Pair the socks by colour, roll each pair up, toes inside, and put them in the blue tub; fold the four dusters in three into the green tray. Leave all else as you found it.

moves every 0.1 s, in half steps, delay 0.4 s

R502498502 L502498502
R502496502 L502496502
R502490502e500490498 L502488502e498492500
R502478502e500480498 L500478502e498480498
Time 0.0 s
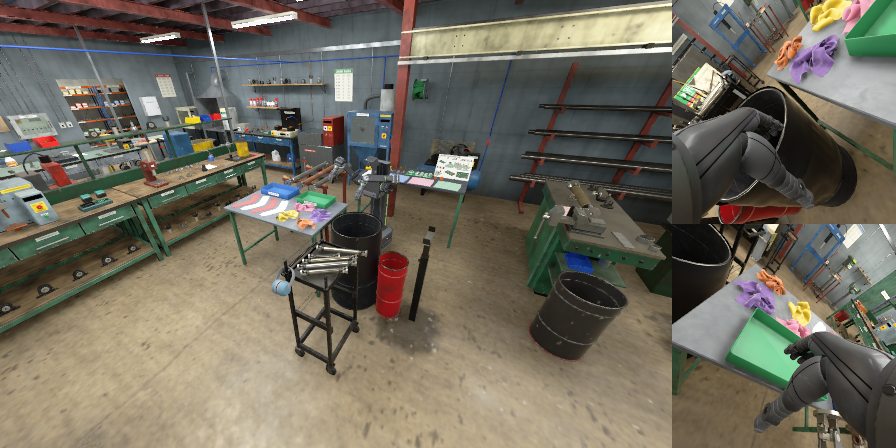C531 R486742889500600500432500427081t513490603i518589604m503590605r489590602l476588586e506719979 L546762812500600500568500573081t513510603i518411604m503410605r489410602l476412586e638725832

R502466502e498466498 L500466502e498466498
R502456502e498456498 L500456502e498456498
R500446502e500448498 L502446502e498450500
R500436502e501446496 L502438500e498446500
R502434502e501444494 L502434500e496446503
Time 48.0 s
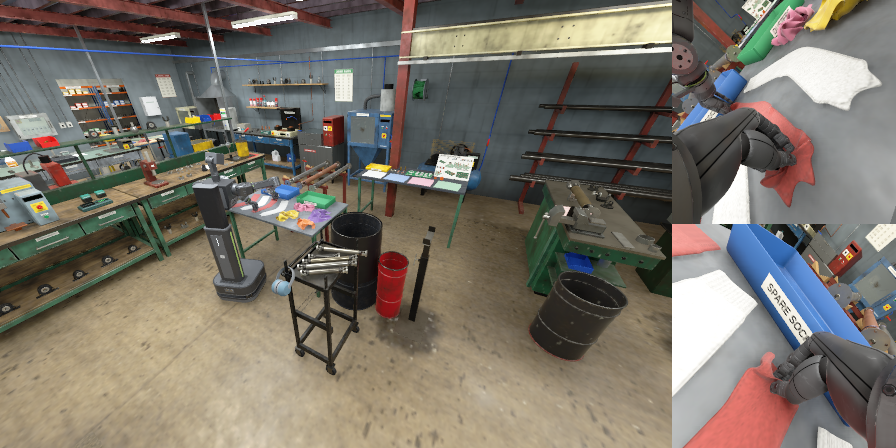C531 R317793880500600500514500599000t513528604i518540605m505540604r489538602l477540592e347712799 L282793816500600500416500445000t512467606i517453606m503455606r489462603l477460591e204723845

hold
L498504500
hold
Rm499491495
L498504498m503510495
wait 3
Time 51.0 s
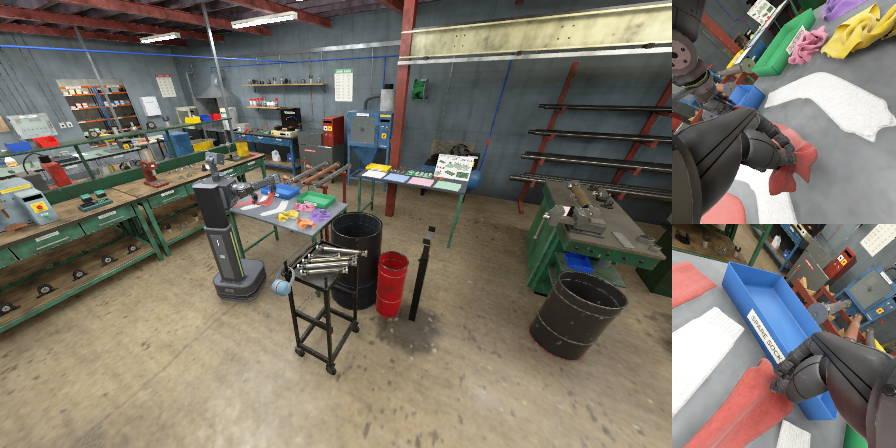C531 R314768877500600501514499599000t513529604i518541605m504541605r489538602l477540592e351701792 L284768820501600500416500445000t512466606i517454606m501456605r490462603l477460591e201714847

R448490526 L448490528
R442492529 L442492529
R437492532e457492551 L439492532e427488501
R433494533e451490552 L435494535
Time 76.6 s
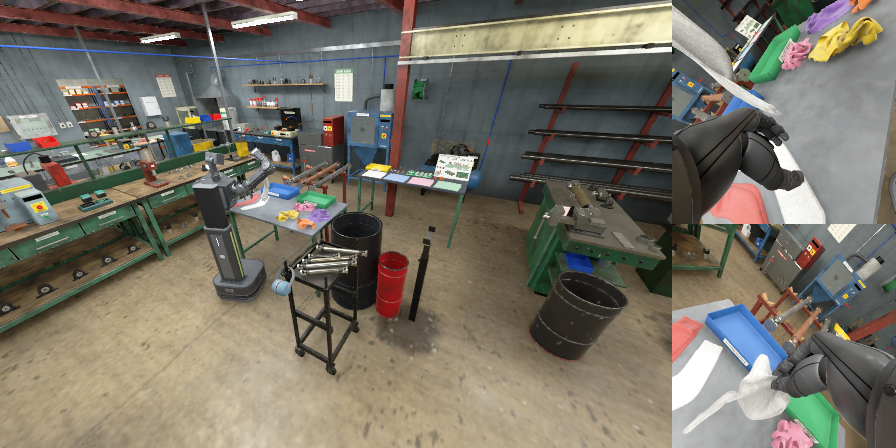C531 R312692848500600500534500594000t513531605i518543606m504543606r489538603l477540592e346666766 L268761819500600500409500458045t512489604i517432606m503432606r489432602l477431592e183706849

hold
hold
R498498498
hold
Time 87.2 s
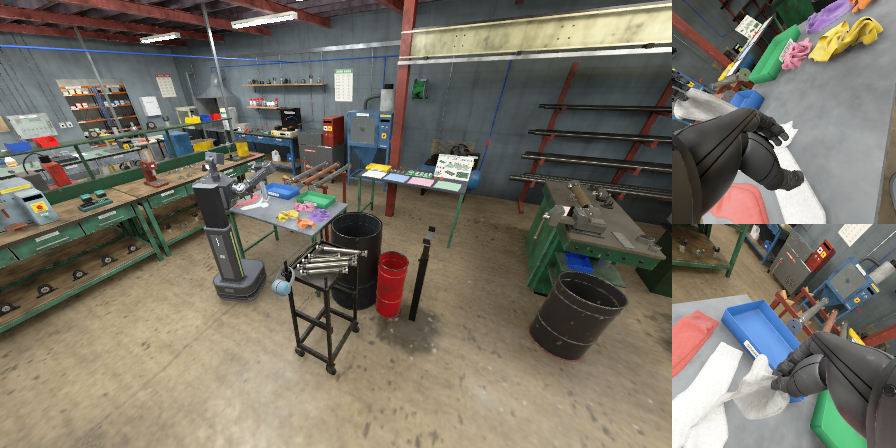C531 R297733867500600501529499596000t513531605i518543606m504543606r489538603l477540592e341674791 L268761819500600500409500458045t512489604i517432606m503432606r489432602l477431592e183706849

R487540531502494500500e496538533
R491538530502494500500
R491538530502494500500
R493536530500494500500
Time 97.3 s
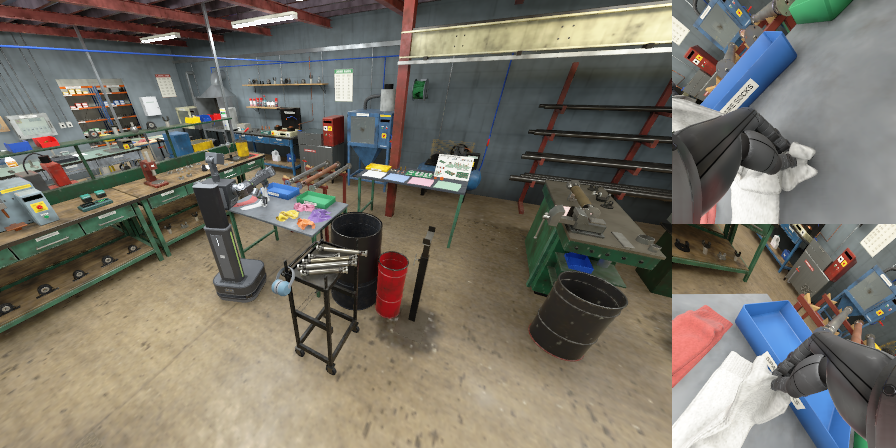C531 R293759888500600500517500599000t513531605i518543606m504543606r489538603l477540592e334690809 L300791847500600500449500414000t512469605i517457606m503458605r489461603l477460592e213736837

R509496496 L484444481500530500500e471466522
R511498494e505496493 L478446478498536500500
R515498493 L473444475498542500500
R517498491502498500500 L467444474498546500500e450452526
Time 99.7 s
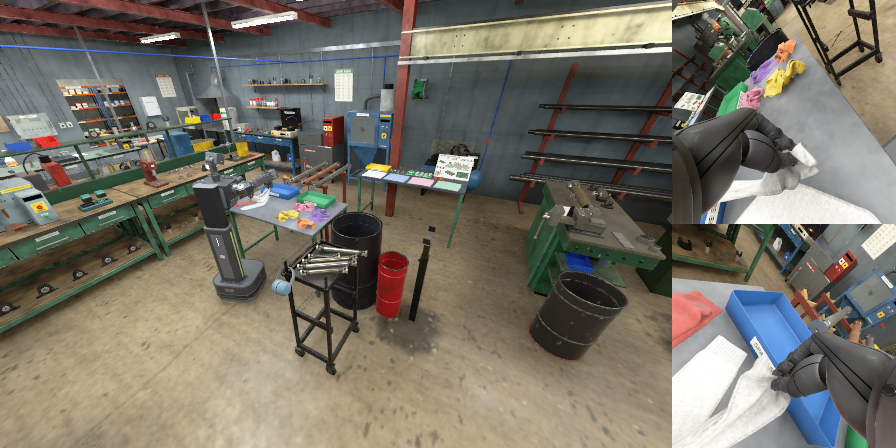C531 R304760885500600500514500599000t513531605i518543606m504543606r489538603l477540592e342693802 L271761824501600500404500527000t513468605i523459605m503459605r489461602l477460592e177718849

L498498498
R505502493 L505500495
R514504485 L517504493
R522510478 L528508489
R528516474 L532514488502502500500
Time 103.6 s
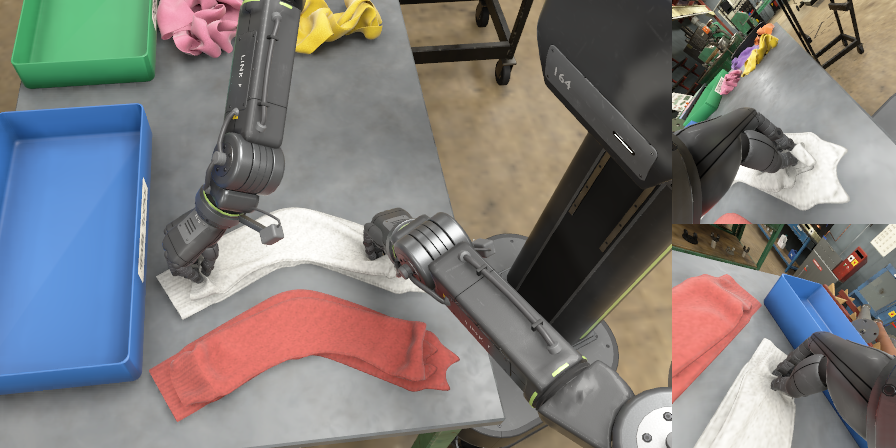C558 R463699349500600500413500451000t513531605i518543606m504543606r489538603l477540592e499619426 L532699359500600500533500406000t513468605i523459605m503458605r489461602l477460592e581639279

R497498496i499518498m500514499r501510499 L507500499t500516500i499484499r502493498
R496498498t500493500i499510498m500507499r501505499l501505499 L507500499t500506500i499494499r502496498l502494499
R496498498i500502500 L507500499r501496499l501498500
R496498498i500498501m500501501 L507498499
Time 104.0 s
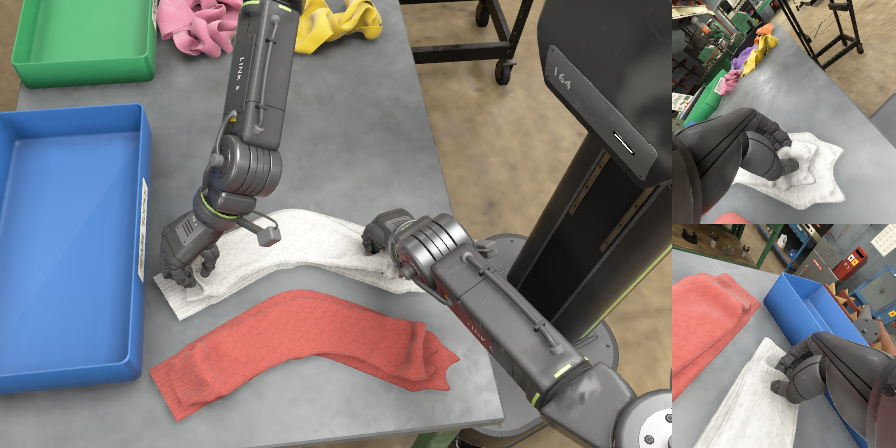C558 R462700349500600500413500451020t513524604i518556606m504556606r489558603l475560593e499620425 L533699358500600500533500406026t513479605i518442606m503439606r487439604l475439593e582639278

R496498498 L507498499
R496498498t500501500 L507500499
R496500498 L506500501
R496500498 L506500501
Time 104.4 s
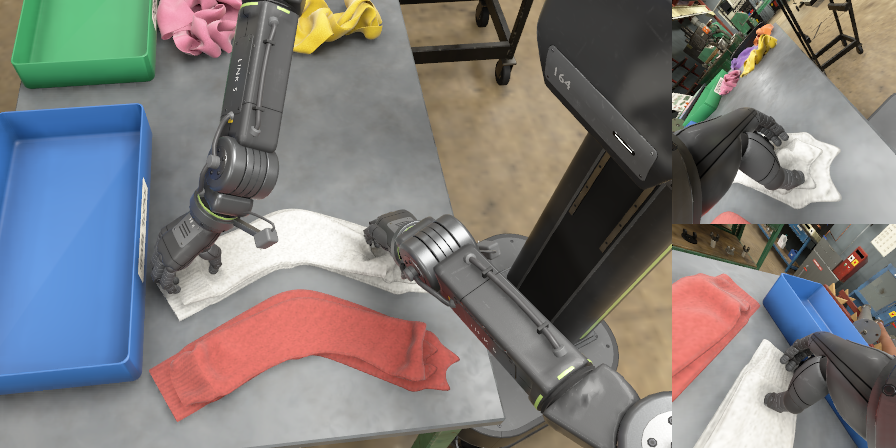C558 R461700348500600500413500451042t513512604i517567605m504566605r490566602l477567592e499620424 L534699358500600500533500406045t513489605i517432605m503432605r490432602l477430592e583639278

R496496498 L506496501
R498480499 L506480501
R500462500 L504462500
R504450502 L504452500500498500500
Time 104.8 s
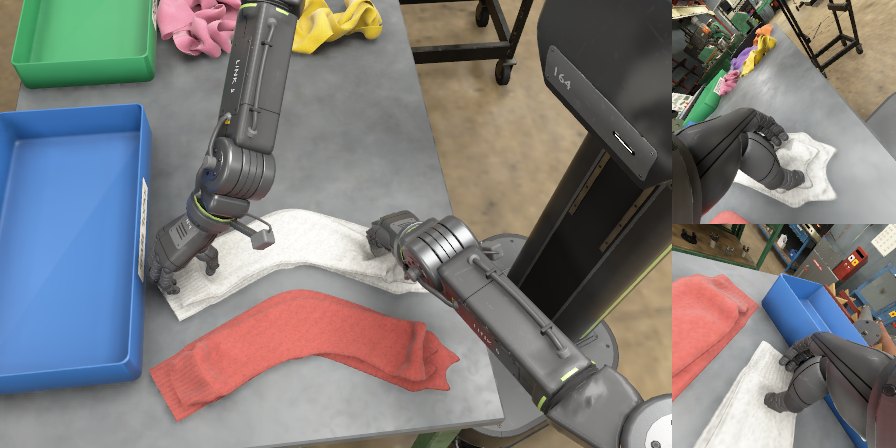C558 R460700348500600500413500451040t513513604i517566605m504566606r490566602l477568592e499620424 L534699358500600500533500406045t513489605i517432605m503432605r490432602l477430592e583639277

R504448502500498500500 L503452499500494500500
R504450506500494500500e500470513 L502456501500488500500
R505452512500492500500e500468518 L502460501500482500500
R510452521500490500500 L504464500500478500500
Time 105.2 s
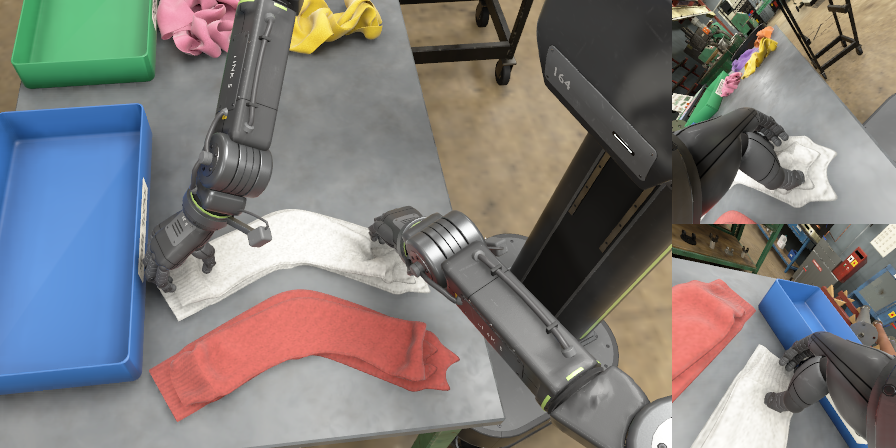C558 R460696347500600500413500451040t513513604i517566605m504566606r490566602l477568592e499619424 L535696358500600500533500406045t513489605i517432605m503432605r490432602l477430592e583638277

R514452530500490500500 L505464498500476500500
R518452540500490500500 L507464499500474500500
R522454551500490500500 L508466497500474500500
R524456563499490497500 L510468498500474500500
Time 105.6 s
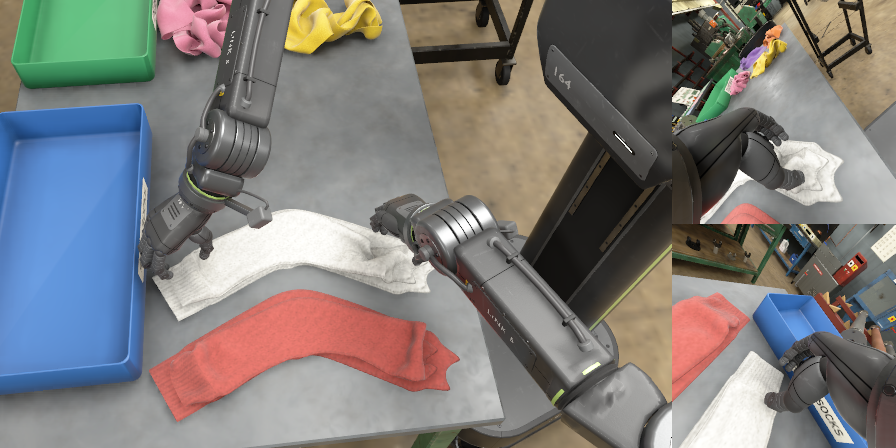C558 R460688348500600500414500448040t513513604i517566605m504566606r490566602l477568592e499614427 L535688358500600500540500408045t513489605i517432605m503432605r490432602l477430592e584634275

R529460572499490497500 L509472496500474500500
R533464581501490498500e519476588 L512474495500474500500
R535470587500490500500e525480593 L512478495500474500500
R537474592501490498500 L512482495500476500500e507494495
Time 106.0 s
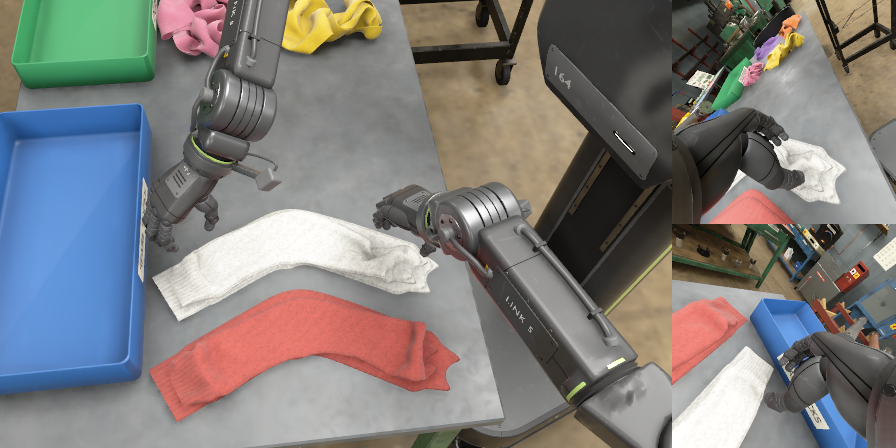C558 R463680355499600500418499443040t513513604i517566605m504566606r490566602l477568592e500608436 L536682357500600500554500416045t513489605i517432605m503432605r490432602l477430592e586632274

R538480595501490498500 L512486495500476500500e508496493
R538484595501492498500e542520604 L513490493500478500500e509498496
R539490593501492498500e546530601 L513492493499480502500e507496495
R536494589501492498500 L513494493500482500500e508502497
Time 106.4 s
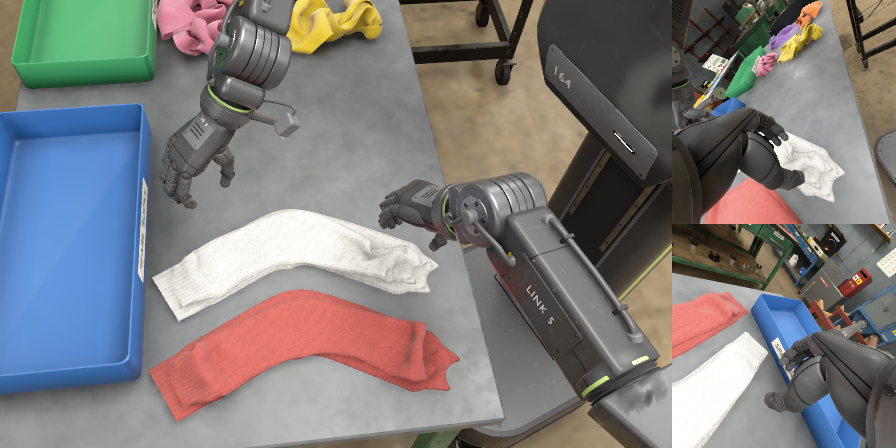C558 R468674369499600499421499439040t513513604i517566605m504566606r490566602l477568592e503604451 L537678356500600500566500425045t513489605i517432605m503432605r490432602l477430592e587631273

R531496580 L512496495500484500500e505502498
R522498554
R513500527503498499500
hold
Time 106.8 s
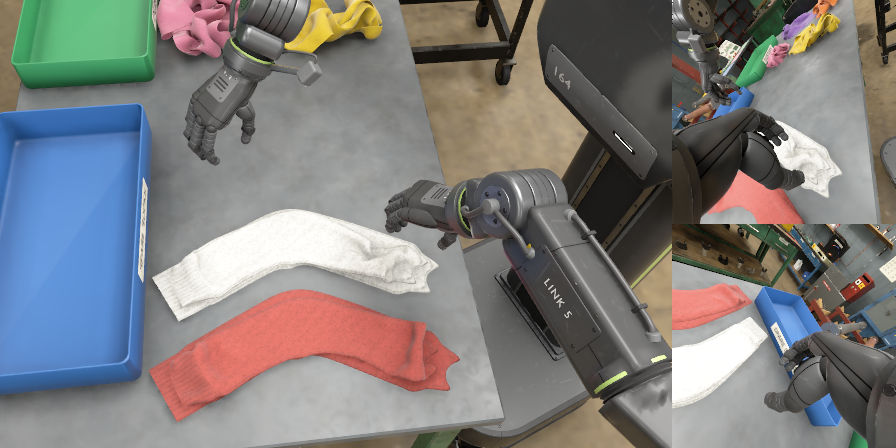C558 R474671385500600499424499435040t513513604i517566605m504566606r490566602l477568592e510606470 L539676355500600500575500434045t513489605i517432605m503432605r490432602l477430592e589630272

hold
R502498501500500500500
hold
hold
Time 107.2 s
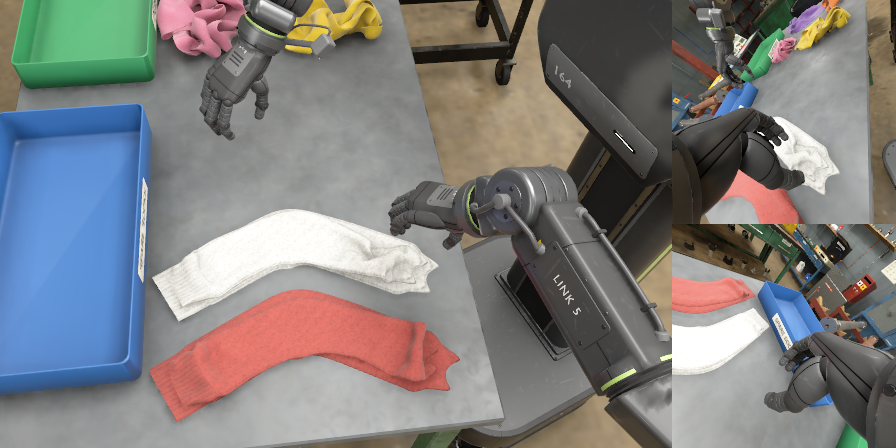C558 R477671394500600500426500433040t513513604i517566605m504566606r490566602l477568592e516610480 L540676355500600500579500439045t513489605i517432605m503432605r490432602l477430592e590631271

R503498499
hold
R505500498500498500500 L504500487500496500500t500494500i501505500m500504500r500505500l500504500
R513500497500494500500 L505502462500492500500
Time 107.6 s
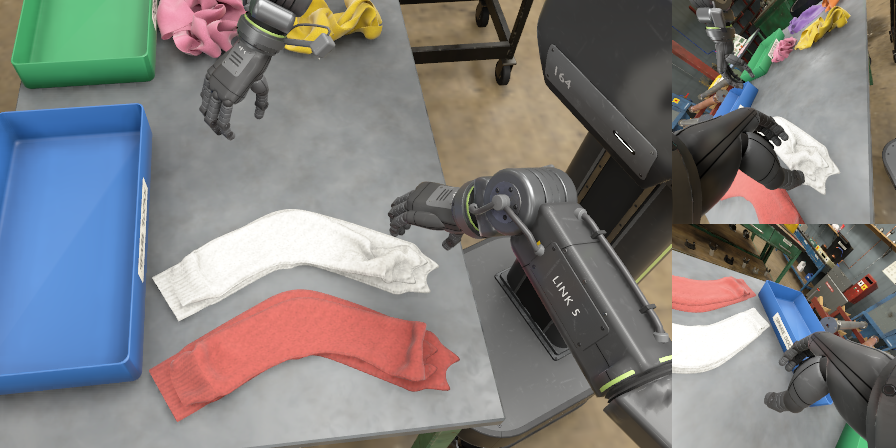C558 R477671394500600500426500433040t513513604i517566605m504566606r490566602l477568592e517610481 L540676354500600500579500439045t513489605i517432605m503432605r490432602l477430592e590631271

R521500495500488500500 L508504439500488500500i500505500m500505500r500505500l500504500
R529500492500484500500 L507510423500484500500t500497499i500503500m500504500r500503500l500504500
R535502488500482500500 L508516417500482500500t500496499m500501500r500502500
R543504486500480500500 L506522416500480500500t500499500m500501500l500501500
R549506482500478500500 L507530419498478499500t500497500i500502500l500501500
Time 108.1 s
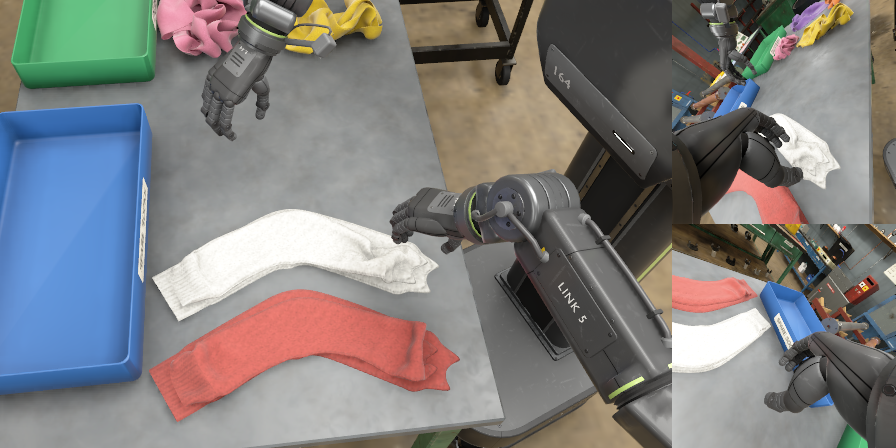C558 R478671394500600500427500431040t513513604i517566605m504566606r490566602l477568592e517610481 L540676351500600500580500441036t513485605i518437605m503435605r490436602l477434592e592631270

R555508480502478501500 L506534425498476499500t501491498i500505499m500503499
R558510478500476500500 L508540435497478501500t500499500i500501500m500500501
R561512477500478500500 L509544446499482502500t500503501i500499501m500501501
R563516476500478500500 L508548457500486500500i500497501
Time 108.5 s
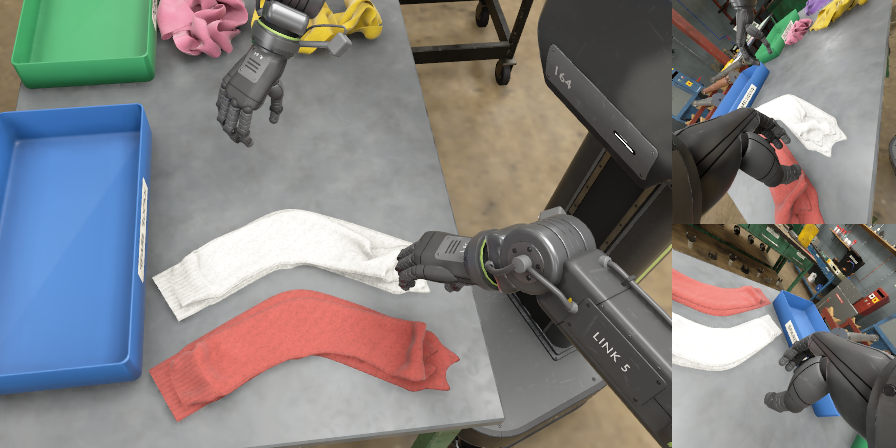C558 R484672392500600500435500424040t513513604i517566605m504566606r490566602l477568592e517610481 L541679337500600501586500450031t513482604i518439605m503438605r490439602l477437592e605630265

R564520474500478500500 L505552467500488500500
R564522474500480500500 L504556475
R560522474500482500500 L504556482500494500500e504516504
R548516479500488500500 L504544488500496500500
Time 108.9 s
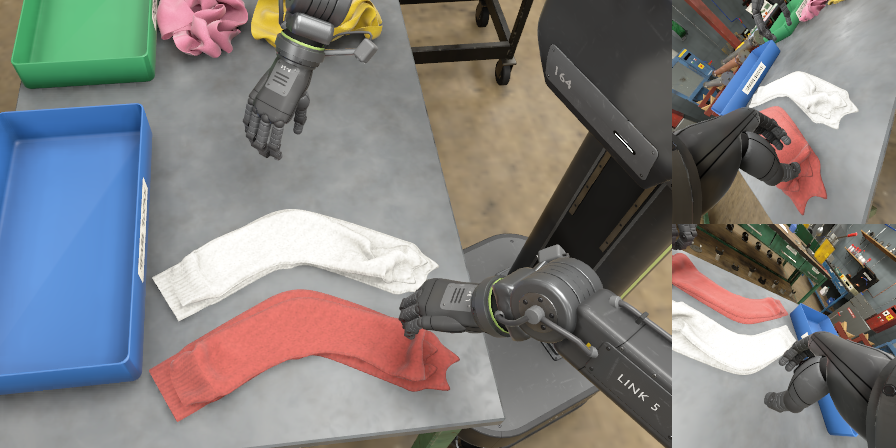C558 R494674388500600500446500416040t513513604i517566605m504566606r490566602l477568592e516611480 L542686326500600500592500461028t513480604i518440606m503439605r490439602l477437592e615632264

R530510488 L503526495
L503510499499498502500
hold
hold
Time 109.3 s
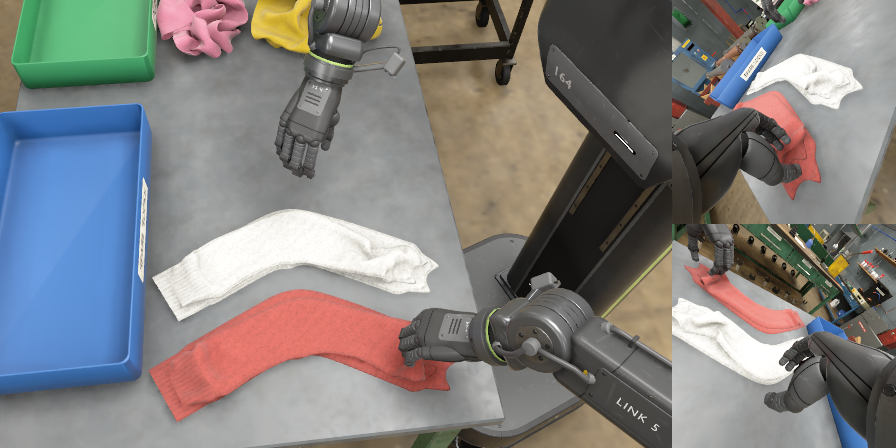C558 R504678384499600500456500410040t513513604i517566605m504566606r490566602l477568592e514612477 L543696322500600500594500465030t513482605i518439606m503440606r490439602l477437592e619635264

hold
hold
hold
hold
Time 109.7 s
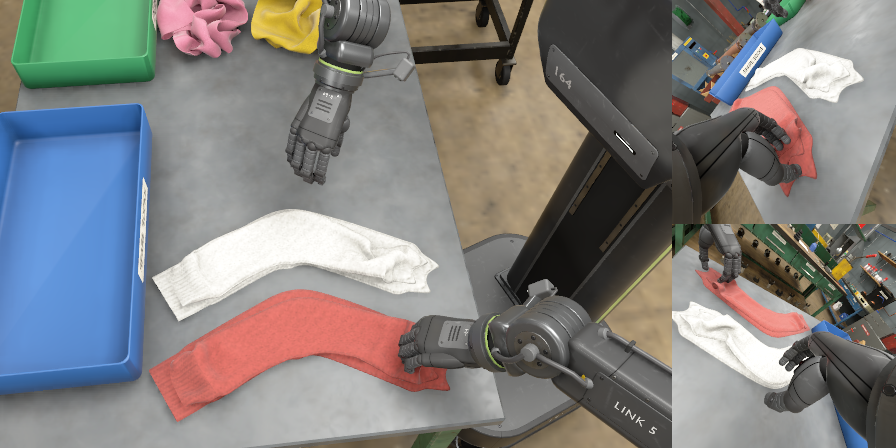C558 R507679383500600500458500409040t513513604i517566605m504566606r490566602l477568592e513612476 L543698321500600500594500466030t513482605i518439606m503440606r490439602l477437592e619636264

R500500500
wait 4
L502500501
L502502501
L502504501
L502506501
L502506501
hold
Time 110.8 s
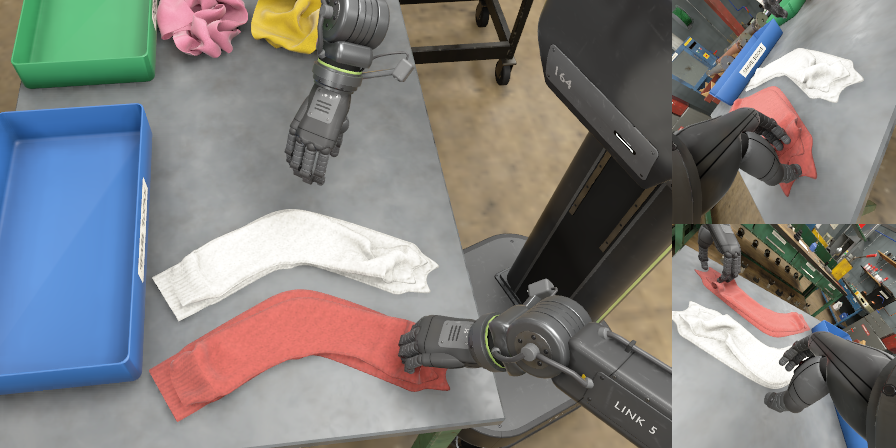C558 R506679383500600500458500409040t513513604i517566605m504566606r490566602l477568592e513612476 L543698321500600500594500466030t513482605i518439606m503440606r490439602l477437592e619636264

L502502501
L502502501
hold
L500502500
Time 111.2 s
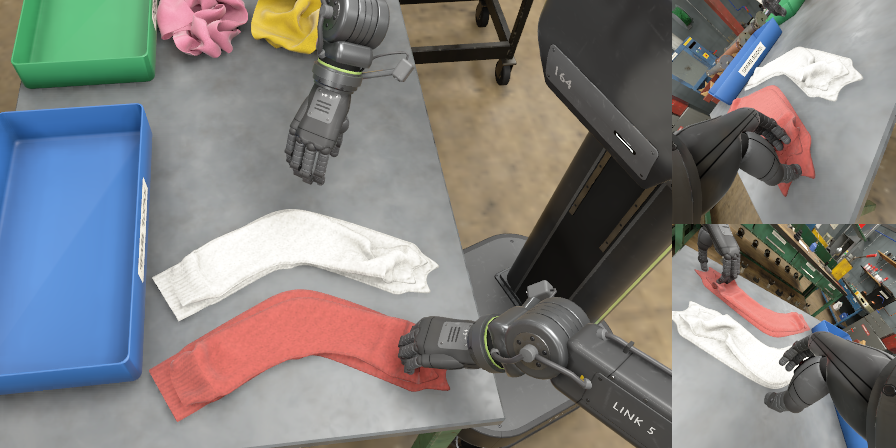C558 R506679383500600500458500409040t513513604i517566605m504566606r490566602l477568592e513612476 L543699321500600500594500466030t513482605i518439606m503440605r490439602l477437592e619636264

hold
Lm500499500
hold
Li499500500
Li499500499
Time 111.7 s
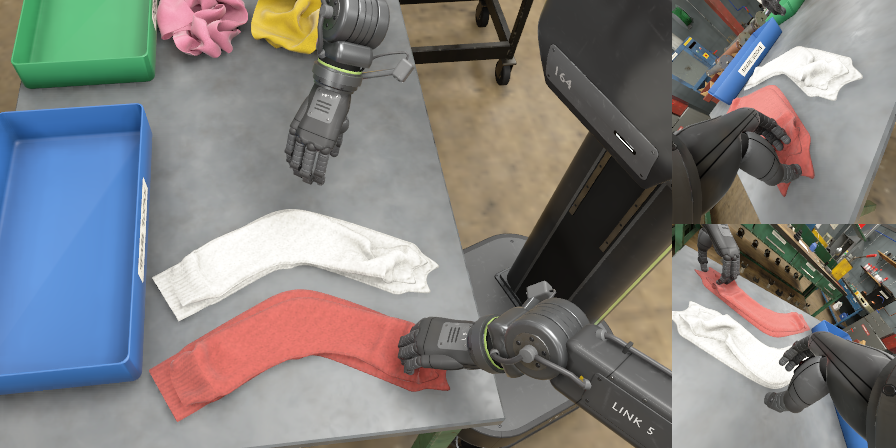C558 R506679383500600500458500409040t513513604i517566605m504566606r490566602l477568592e513612476 L543700321500600500594500466029t513482605i518439606m503440605r490439602l477437592e619637264

Lm501499500
L502502501
hold
L502502501i501500500
L502502501m500499500
Li501500501
Li500500501
Lm499499501
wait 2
Lt500497500i500502500m500501500r500502500l500501500
Lt500494500i500505500m500505500r500505500l500505500
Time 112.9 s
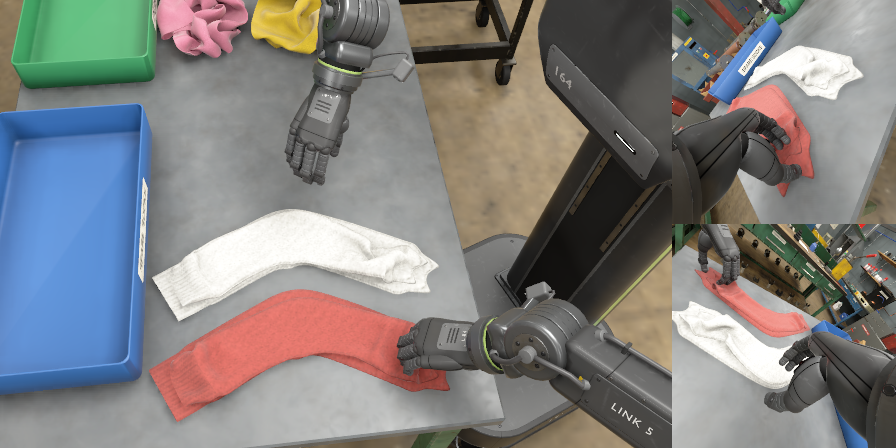C558 R506679383500600500458500409040t513513604i517566605m504566606r490566602l477568592e513612476 L543700321499600500594501466030t513482605i518440605m503439605r490439602l477437592e619637264

Li500505500r500505500
R502498501 Lt500495500i500505500m500505500r500505500l500505500
Lt500495500i500505500m500505500r500505500l500505500
Lt500495500i500505500m500505500r500505500l500505500
Lt499495500i500506500m500505500r500505500l500506500
Lt499495500i500506500m500505500r500505500l500506500
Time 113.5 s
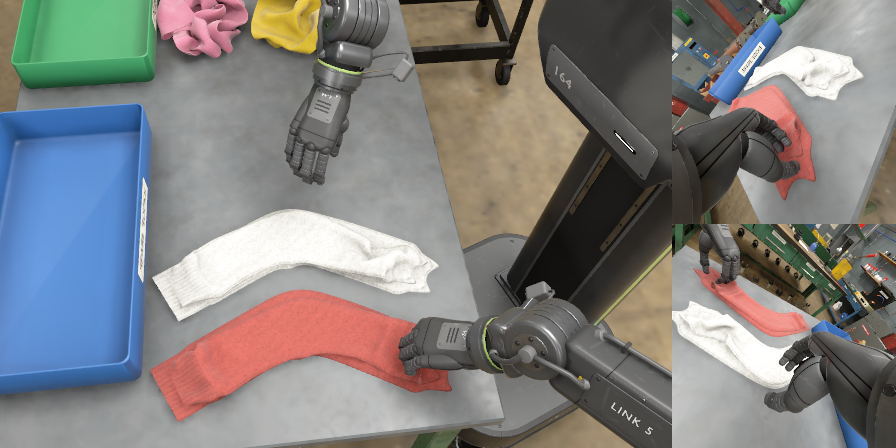C558 R506679383500600500458500409040t513513604i517566605m504566606r490566602l477568592e513612476 L543700321499600500594501466019t513476605i517444605m503444605r490444602l477442592e619637264

Lt500494500i500506500m500505500r500505500l500506500
Lt500494500i500506500m500505500r500505500l500506500
Lt500494500i500506500m500505500r500505500l501506500
L503504499t500494500i500507499m500505500r500505500l501506500
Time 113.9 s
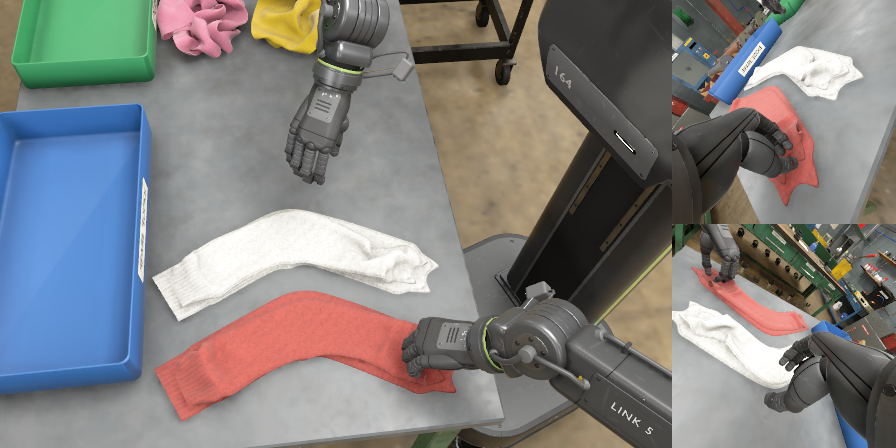C558 R506679383500600500458500409040t513513604i517566605m504566606r490566602l477568592e513612476 L543700321499600500594501466009t513471605i517450606m503450605r490449602l476448592e619637264

Lt500493499i500507498m500505500r500505500l501505500
Lm500506500r500505500
Lt501493498i500502499m500501499
Lt502486495i499506497m500502498
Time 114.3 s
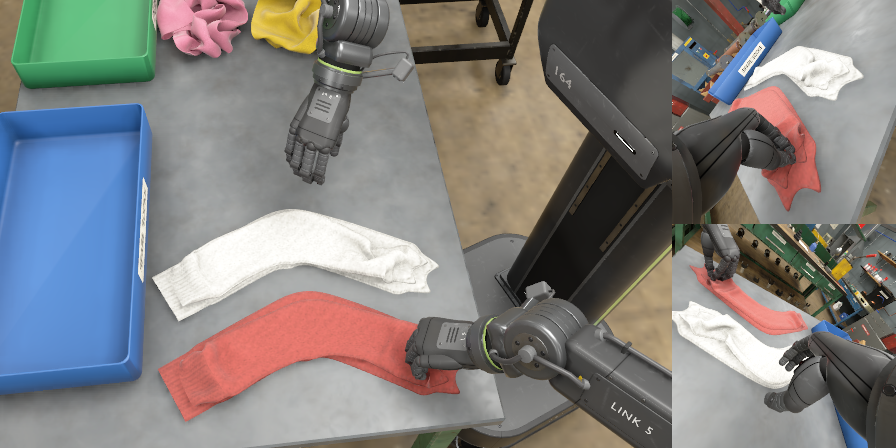C558 R506679383500600500458500409040t513513604i517566605m504566606r490566602l477568592e513612476 L543700321500600500594500466000t512465605i517456606m503455605r490456602l477456592e619637264

Lt503479492i499510496m501504497
Lt504476491i499511496
hold
Lr500501500
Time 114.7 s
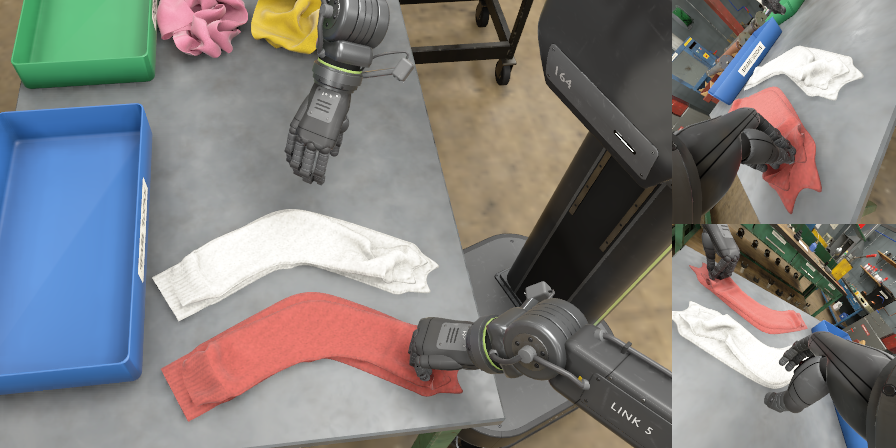C558 R506679383500600500458500409040t513513604i517566605m504566606r490566602l477568592e513612476 L543700321500600500594500466000t511464605i518459605m503459605r490461603l477460592e619637264

L504504502i495507497
hold
Lt503482492
R502500501 Li499510496
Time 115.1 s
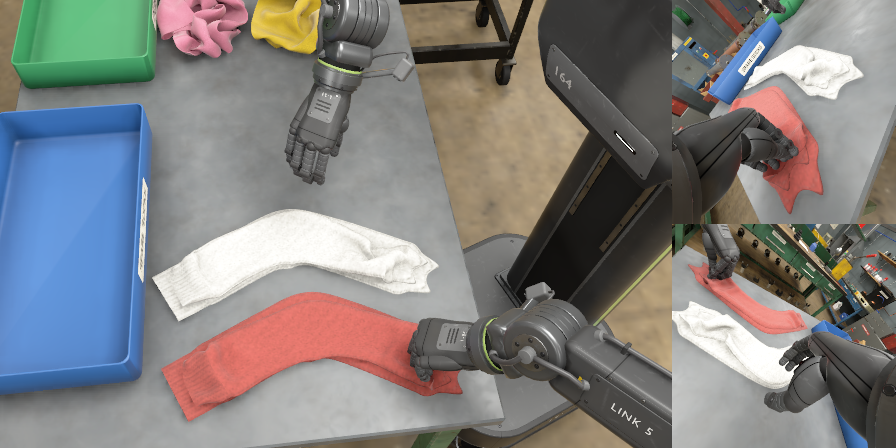C558 R506679383500600500458500409040t513513604i517566605m504566606r490566602l477568592e513612476 L543700321500600500594500466000t512458604i521462604m504458605r490461602l477460592e619637264

hold
hold
hold
hold
hold
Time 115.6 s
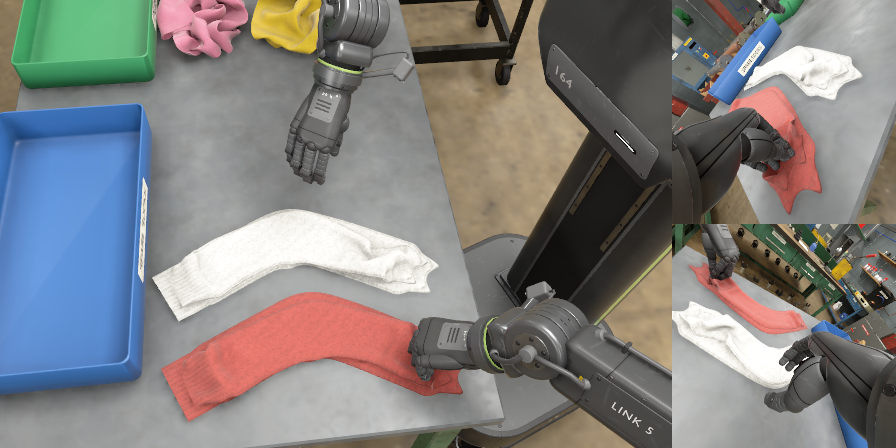C558 R506679383500600500458500409040t513513604i517566605m504566606r490566602l477568592e513612476 L543700321500600500594500466000t509458604i515460605m503457605r490462602l477460592e619637264

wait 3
L502496501t506484493m501505497r500499500l499499500
L502488501t504498499i502500500m500496500r500494500l497491501
L503482499501500503500t503518502i502486501m500487500r498480501l497481501
L503478499504500506500t503527501i501479501m500484500r499477500l500478500
L507484495504500511500t504525502i501480501m500488500r500482500l501486499
L509490491504500513500t502515500i501487500m500491500r501491499
L509498491m500495499l502496499
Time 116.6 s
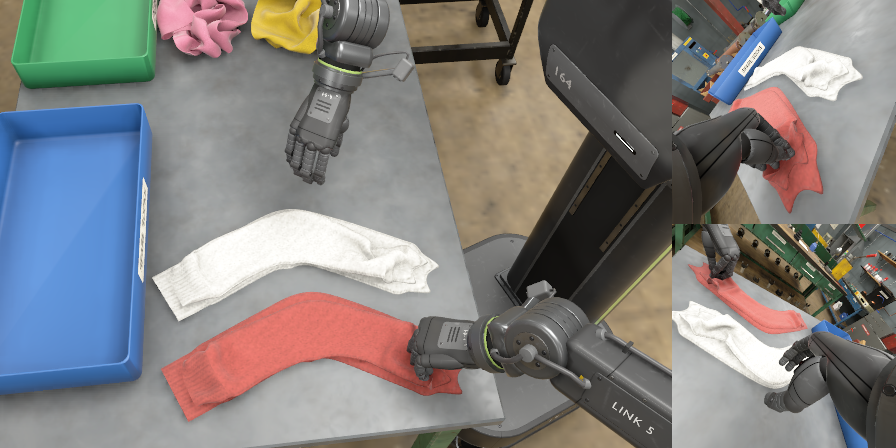C558 R506679383500600500458500409040t513513604i517566605m504566606r490566602l477568592e513612476 L543699321500600500594500466000t509458603i516459605m503454606r489458602l475455593e619637264

hold
L503500499
Ll500499500
hold
